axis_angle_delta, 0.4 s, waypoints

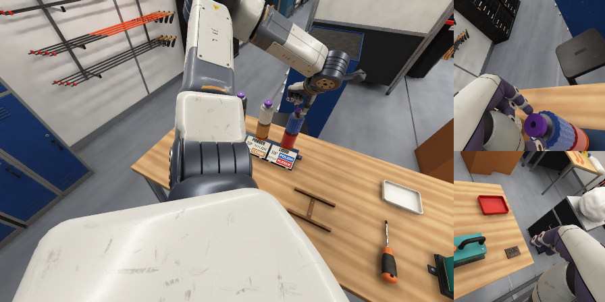R 610 -134 455, 0 0 -100, 100 0 0, 96, tips 15 -12 123, 21 106 124, 4 106 125, -13 107 122, -28 104 102. L 433 564 240, 0 0 -100, -13 -99 0, 23, tips 15 -21 124, 15 -72 126, 6 -45 63, -10 -43 56, -22 -42 51. Base. Head 79 49. Camera 65 76 649, 13 64 -76, 98 -20 0

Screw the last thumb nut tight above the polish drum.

right position: 0.1 0.0 0.0; rotation: 0.79 0.61 0.13 0.1
left position: 0.1 -0.2 -0.1; rotation: 0.00 0.00 1.00 49.1; gripper: 2.4; thumb: 0.0 0.0 0.0; index: 0.0 0.0 0.0; middle: 0.0 0.1 1.0; ring: 0.0 0.3 0.8; little: 0.1 0.3 0.7
base: 0.0 0.0 0.0
head: -0.2 0.0
